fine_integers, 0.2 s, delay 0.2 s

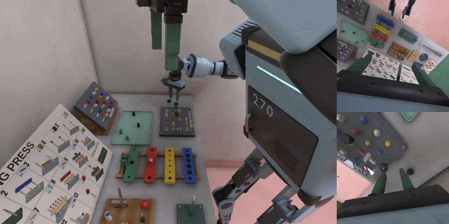R 236 -555 77, 0 0 -100, 67 -74 0, 36. L 432 -12 523, 0 0 -100, 0 100 0, 110. Base. Camera 512 332 632, -22 -78 -58, -97 25 2
23626,-55453,7726,29259,11323,-42,3649,43217,-1213,52283,-39,31389,-15,11000,0,0,0

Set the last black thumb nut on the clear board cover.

24766,-62409,5559,23530,20785,-11,3649,43226,-1265,52339,-38,31382,-7,11000,5,-2,-3
